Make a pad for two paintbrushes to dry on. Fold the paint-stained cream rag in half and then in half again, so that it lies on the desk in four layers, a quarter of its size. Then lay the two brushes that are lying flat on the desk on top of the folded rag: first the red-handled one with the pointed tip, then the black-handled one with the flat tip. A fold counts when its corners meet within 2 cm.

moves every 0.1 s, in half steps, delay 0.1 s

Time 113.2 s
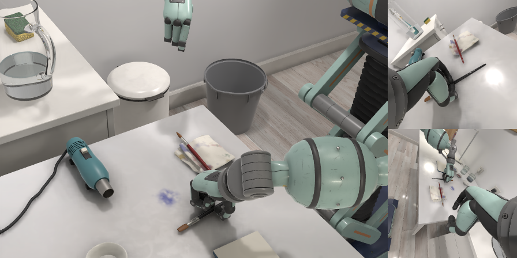C539 R503651508500600500496500400009t518530607i518564608m507544574r490541566e526642601 L521697423500600500566500425000t518464605i519445607m507457570r490459562e617642414

L504456503i500504499m500500497
L504442503
L504440503m500500497r500499497e480470504
L503446501e478470505
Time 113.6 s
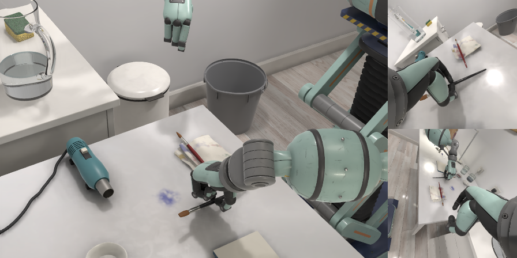C539 R503651508500600500496500400009t518530607i518564608m507544574r490541566e526642601 L521689423500600500566500425000t518464606i519445608m507457567r490459559e617639413

L503468501
L504488503t501496499i501505498m500499498r500499499
hold
hold
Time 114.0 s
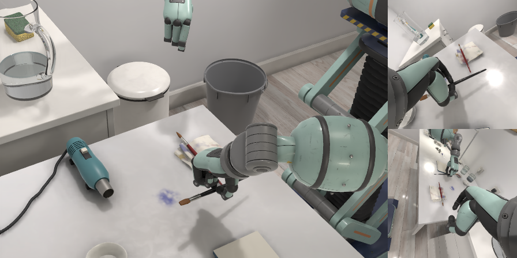C539 R503651508500600500496500400009t518530607i518564608m507544574r490541566e526642601 L521682423500600500566500425000t518464606i519445608m507456564r490458556e618635411

L503494519501480502500
L503490535502460504500
L504490541503454505500
L505490543505452504500
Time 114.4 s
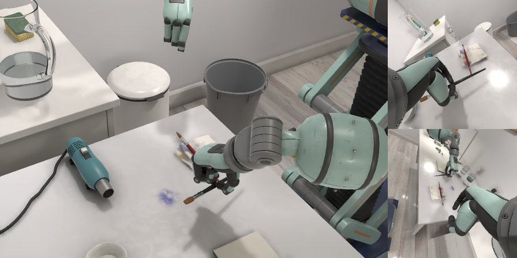C539 R503652508500600500496500400009t518530607i518564608m507544574r490541566e526642601 L521681427499600501576501435000t518464606i519446608m507455563r490458556e621636409

L505490543505452504500
L505488543506452506500
L504488541506452506500
L505492543506452503500e488502507
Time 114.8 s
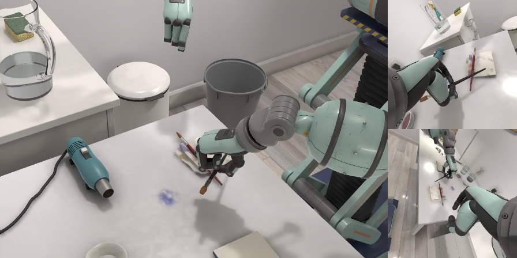C539 R503652508500600500496500400009t518530607i518564608m507544574r490541566e526642601 L522679435495600503594505466000t518464606i519446608m507455563r490458556e627637405

L505494543505452502500
L503496544504452503500
L503504555505452504500
L503512564505452504500
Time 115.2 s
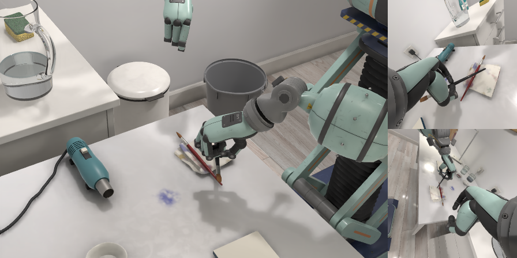C539 R503652508500600500496500400009t518530607i518564608m507544574r490541566e526642601 L522678445492600504600508505000t518464606i519446608m507455563r490458556e625640408

L504518566505452504500
L504520566505452504500
L504520562505452504500
L504524554504454503500e453530555
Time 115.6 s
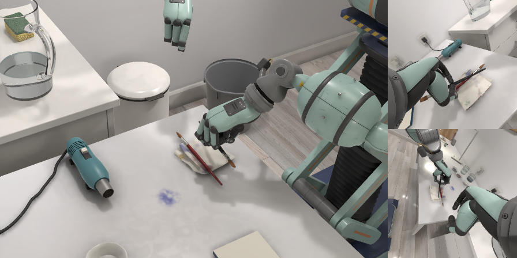C539 R503652508500600500496500400009t518530607i518564608m507544574r490541566e526642601 L523683459487599504591510540000t518464606i519446608m507455563r490458556e616648417

L503536539501472502500
L501544522500490500500
L503542510
L504530503
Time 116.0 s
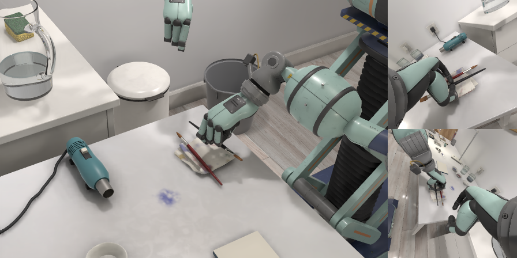C539 R503652508500600500496500400009t518530607i518564608m507544574r490541566e526642601 L523689466486599502582510556000t518464606i519446608m507455563r490458556e613652423

L503514501
hold
hold
hold
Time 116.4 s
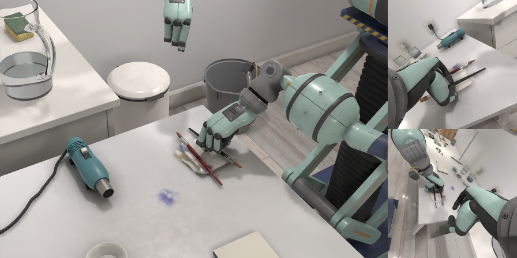C539 R503652508500600500496500400009t518530607i518564608m507544574r490541566e526642601 L523694466486599503583510556000t518464606i519446608m507455563r490458556e614654424

Lt500496498i501505496r500499500
hold
hold
L502498499
hold
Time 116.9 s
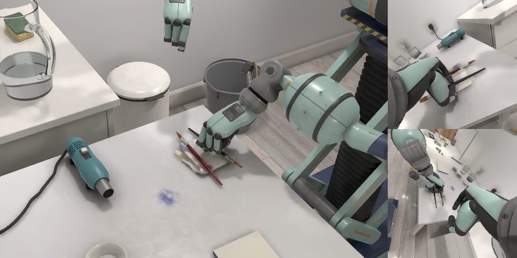C539 R503652508500600500496500400009t518530607i518564608m507544574r490541566e526642601 L523694466486599503583510556000t518464606i519446608m507455563r490457556e614654424

hold
hold
Lt500498499i501502498
L501496502t500499500i500501500
Lt500501500i500499500
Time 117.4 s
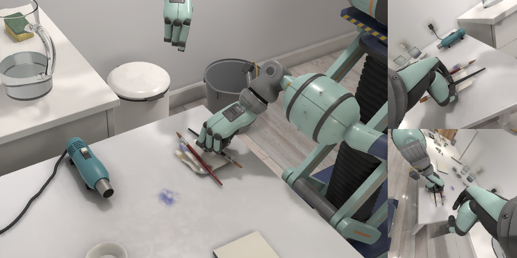C539 R503652508500600500496500400009t518530607i518564608m507544574r490541566e526642601 L523694466486599503583510556000t518464606i519446607m507455563r490457556e614654423

L502494504
L504482503t500502500i500499500
L503466501t500502500i500498500
L504452500t500505500i499494500m500500502r500501501e490476494
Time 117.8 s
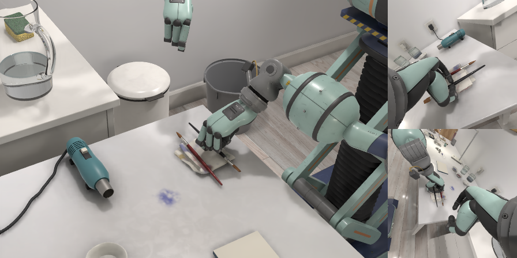C539 R503652508500600500496500400009t518530607i518564608m507544574r490541566e526642601 L523691466486599503582510556001t518466606i519444608m507455563r490457556e613653423

L507442496t500508500i499490500m500501506r500501505e490470490
L517434482t499510501i498488500m500502507r500503507e502468478
L531432465t498511501i498488500m500501507r500502507
L544434451t498511502i498488500m500500505r500501505
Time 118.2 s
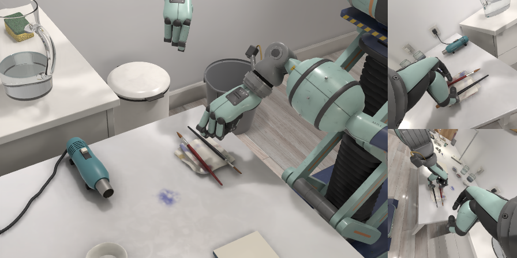C539 R503652508500600500496500400009t518530607i518564608m507544574r490541566e526642601 L525679463486599502583510555014t517475607i517433608m507457569r490459562e614646418

L550444446t498512504i498489502m500499504r500500503
L548450449500500500500t499508503
L540458456t499504501i499496502
L533464464
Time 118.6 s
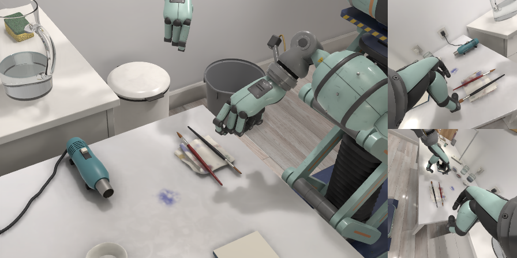C539 R503651508500600500496500400009t518530607i518564608m507544574r490541566e526642601 L534668453486599503583511555032t515486610i516421609m507456574r490460565e622642411

L524472473
L515484485
hold
hold
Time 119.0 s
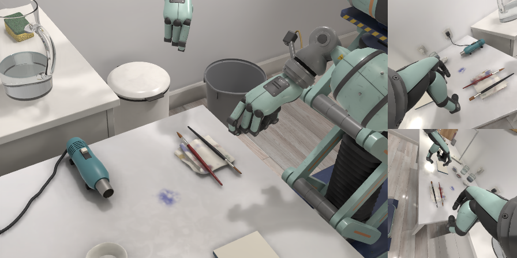C539 R503651508500600500496500400009t518530607i518564608m507544574r490541566e526642601 L539662446486599503583511555034t515487610i515420610m507456574r490460565e628639406

hold
hold
hold
L502500504
Le495498503
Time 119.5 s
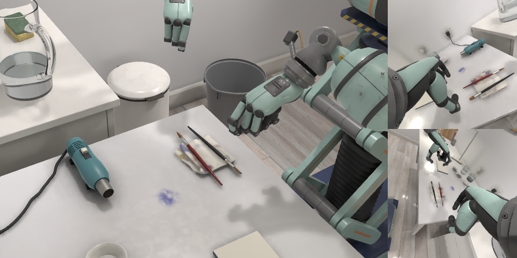C539 R503651508500600500496500400009t518530607i518564608m507544574r490541566e526642601 L538663446486599502583510555034t515487610i515420610m507456574r490460565e627639406

hold
hold
hold
hold
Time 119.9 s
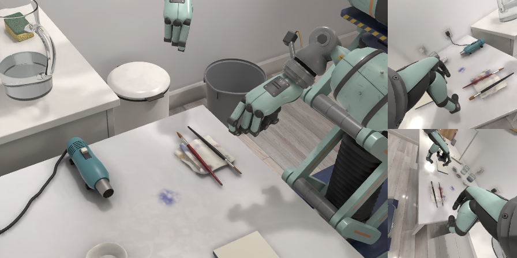C539 R503652508500600500496500400009t518530607i518564608m507544574r490541566e526642601 L538663446486599502583510556034t515487610i515420610m507456574r490460565e627639406

hold
hold
hold
hold
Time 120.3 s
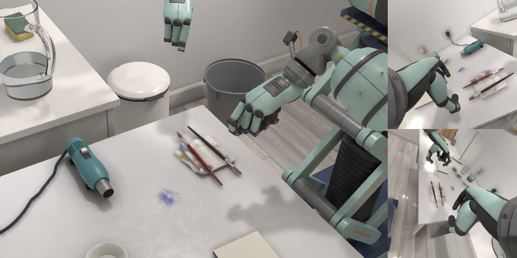C539 R503652508500600500496500400009t518530607i518564608m507544574r490541566e526642601 L538663446486599502583510555034t515487610i515420610m507456574r490460565e627639406

hold
hold
hold
hold
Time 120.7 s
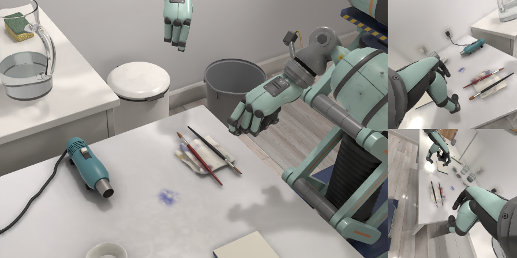C539 R503652508500600500496500400009t518530607i518564608m507544574r490541566e526642601 L538663446486599502583510555034t515487610i515420610m507456574r490460565e627639406

done
